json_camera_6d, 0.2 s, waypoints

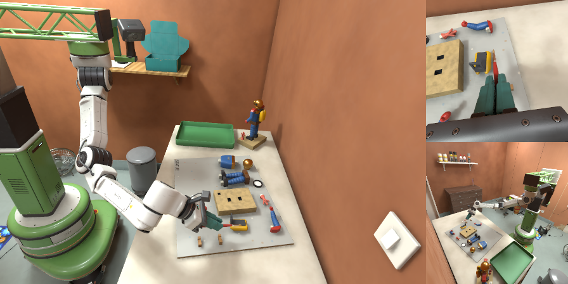R 15 268 736, 72 52 46, 14 54 -83, 8. Base. Camera 699, 6 -84 -53
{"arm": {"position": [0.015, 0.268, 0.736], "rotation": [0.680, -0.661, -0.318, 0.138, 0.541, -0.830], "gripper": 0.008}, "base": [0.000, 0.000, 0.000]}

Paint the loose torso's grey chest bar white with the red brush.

{"arm": {"position": [0.034, 0.225, 0.752], "rotation": [0.760, -0.584, -0.285, 0.109, 0.547, -0.830], "gripper": 0.000}, "base": [0.000, 0.000, 0.000]}
